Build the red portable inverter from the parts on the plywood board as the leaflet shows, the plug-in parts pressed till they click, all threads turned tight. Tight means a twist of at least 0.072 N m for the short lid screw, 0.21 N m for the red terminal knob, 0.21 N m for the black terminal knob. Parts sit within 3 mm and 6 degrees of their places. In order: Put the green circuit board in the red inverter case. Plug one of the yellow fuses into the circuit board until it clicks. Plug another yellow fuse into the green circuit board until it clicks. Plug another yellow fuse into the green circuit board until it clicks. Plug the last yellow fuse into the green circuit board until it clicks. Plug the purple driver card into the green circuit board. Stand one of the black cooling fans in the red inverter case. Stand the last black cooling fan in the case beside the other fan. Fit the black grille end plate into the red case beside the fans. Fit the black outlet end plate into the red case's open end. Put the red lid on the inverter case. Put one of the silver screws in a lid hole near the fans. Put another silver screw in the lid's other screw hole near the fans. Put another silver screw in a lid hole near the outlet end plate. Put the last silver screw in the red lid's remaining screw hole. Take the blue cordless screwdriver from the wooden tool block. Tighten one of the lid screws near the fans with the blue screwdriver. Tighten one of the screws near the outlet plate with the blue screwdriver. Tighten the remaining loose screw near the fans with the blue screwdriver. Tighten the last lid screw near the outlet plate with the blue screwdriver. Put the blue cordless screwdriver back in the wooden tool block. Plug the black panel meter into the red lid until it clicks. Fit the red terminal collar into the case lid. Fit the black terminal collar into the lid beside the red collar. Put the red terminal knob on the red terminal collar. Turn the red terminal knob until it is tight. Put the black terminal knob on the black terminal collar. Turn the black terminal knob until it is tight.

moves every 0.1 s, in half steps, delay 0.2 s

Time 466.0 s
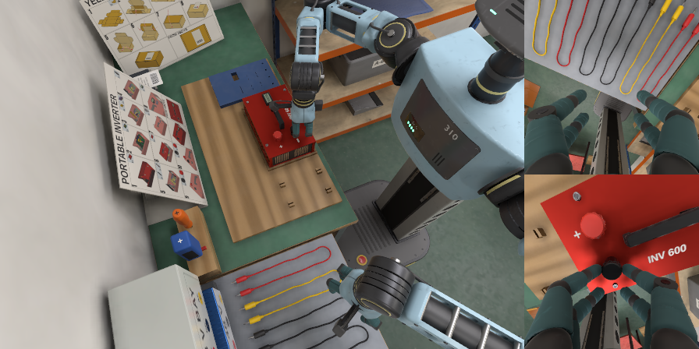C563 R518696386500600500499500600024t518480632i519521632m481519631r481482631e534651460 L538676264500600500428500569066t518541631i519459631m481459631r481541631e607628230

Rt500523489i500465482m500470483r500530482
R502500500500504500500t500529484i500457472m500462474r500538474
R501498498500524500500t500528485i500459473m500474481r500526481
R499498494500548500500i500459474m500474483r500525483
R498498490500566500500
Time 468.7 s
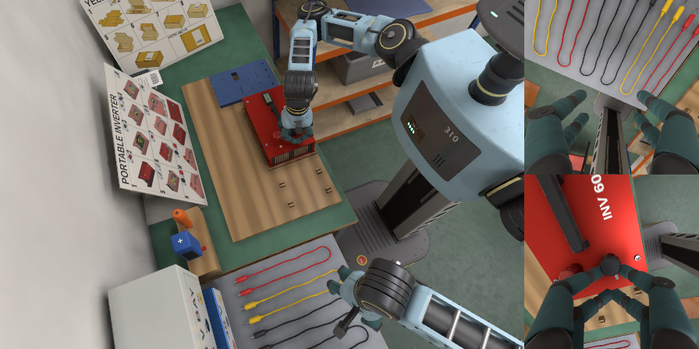C563 R513696379500600500600500506016t516484630i519516630m481506627r481495627e529657454 L538677263500600500428500569066t518541631i519459631m481459631r481541631e607628230

Rt501496499i500505499m500505500r500495500
R502500508t501493500i500507500m500512502r500487502
Rt502493500i500508500m500513503r500485503
Ri500504501m500512503r500487503
Rt501500500m500508502r500491502
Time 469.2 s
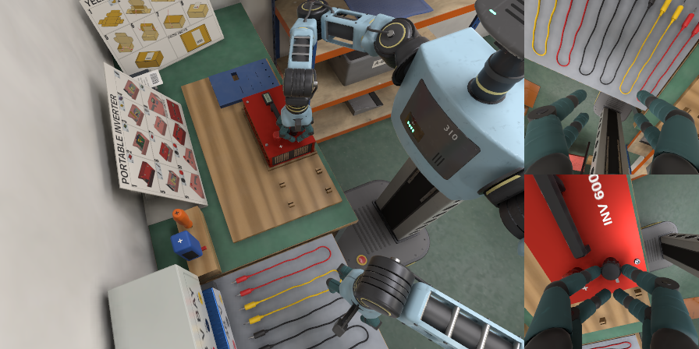C563 R513696381500600500600500505027t517478630i519521630m481512627r481490627e529656454 L538676264500600500428500569066t518541631i519459631m481459631r481541631e607628230

hold
Rt500502501m500503501r500497501
hold
hold
hold
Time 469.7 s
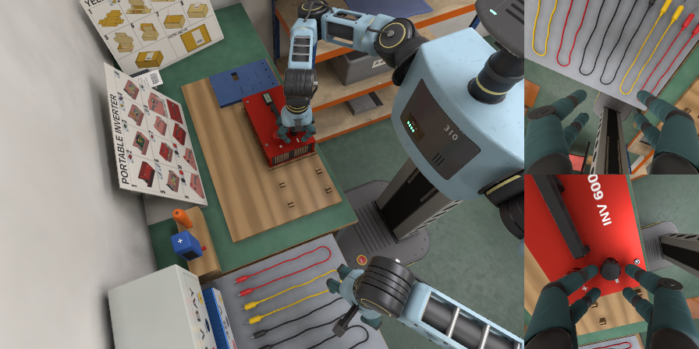C563 R513696381500600500600500505034t518475631i519525631m481524631r481475631e529656454 L538676264500600500428500569066t518541631i519459631m481459631r481541631e607628230

R505498503500480500500
R508498506500458500500
R512500507500424500500
R515500509500408500500t500506500i500494500m500495500r500506500
R514500507500424500500i500490500r500510500
Rt500506500i500495500m500495500r500505500
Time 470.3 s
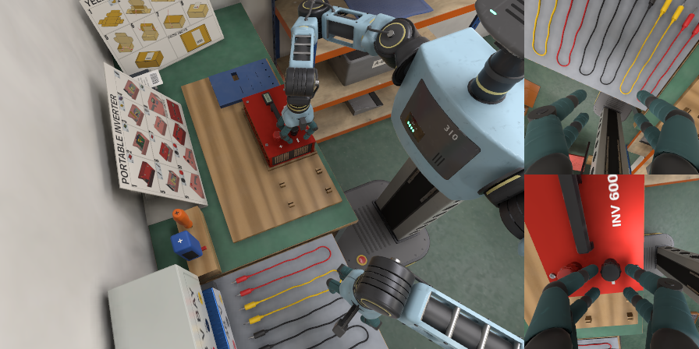C563 R514696382500600500594500533034t518475631i519525631m481525631r481475631e530656455 L538676264500600500428500569066t518541631i519459631m481459631r481541631e607628230

Rt500501500i500495500m500495500r500505500
Ri500499500m500495500r500503500
Rt500508497i500491497m500492497r500508497
Rt500520492i500475488m500477489r500524489
Rt500529485i500462476m500465478r500535477
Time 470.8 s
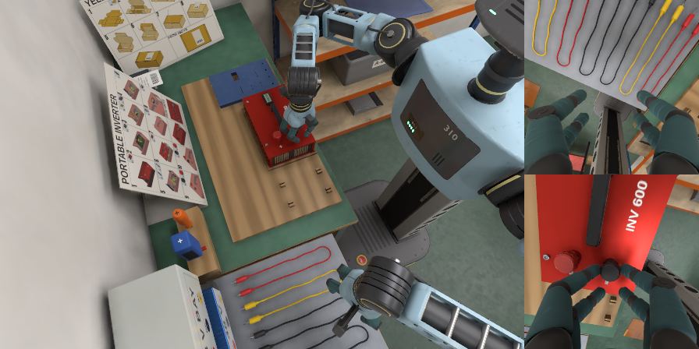C563 R516696382500600500583500556024t518479632i519519631m481517631r481484631e531655456 L538676264500600500428500569066t518541631i519459631m481459631r481541631e607628230

R502498500500504500500t500530484i500460473m500468478r500532477
R500498498500524500500t500529485i500461474m500475482r500525482e495496497
R497498497500546500500t500528486i500461475m500476483r500524483
R493498498500560500500m500476484
R493498498500564500500t501527487i500462476r500524484
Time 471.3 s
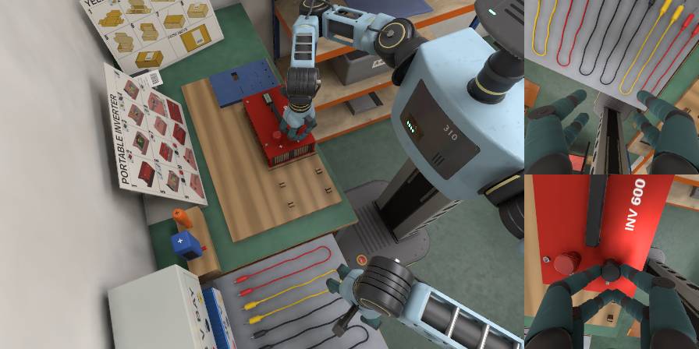C563 R515696382500600500587500550019t518482630i519517631m481506626r481496626e531655456 L538676264500600500428500569066t518541631i519459631m481459631r481541631e607628230

R493498498500560500500
R495498497500554500500
R498498499500536502500
hold
Ri499462476m500477485r500523484
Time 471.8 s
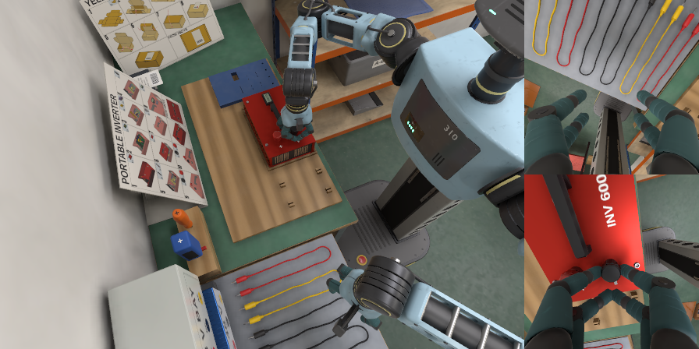C563 R513696381501600500599499511019t517481630i519517631m481506626r481496626e530655455 L538676264500600500428500569066t518541631i519459631m481459631r481541631e607628230

R502498500500504500500i499462476
Ri499462477
Rt502520491i499470484m500482489r500518489
Rt501507498i500489496m500494497r500506497
Rt500499500i500501500m500501500r500499500
Rt500497500i500503500m500503500r500497500
Rt500495500i500505500m500505500r500495500
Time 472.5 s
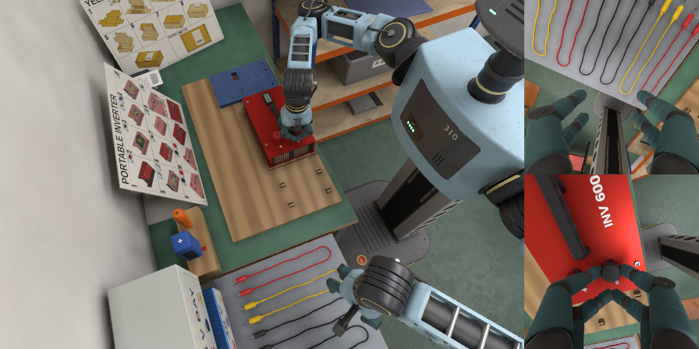C563 R513696381500600500600500507020t516481630i519518631m481506626r481495626e529655455 L538676264500600500428500569066t518541631i519459631m481459631r481541631e607628230

Rt501494500i500506500m500512503r500487503
Rt502494501m500513504r500485504
Rt502499500i500503500m500512503r500487503
R502496501i500501500m500508502r500491502
R502486501m500505501
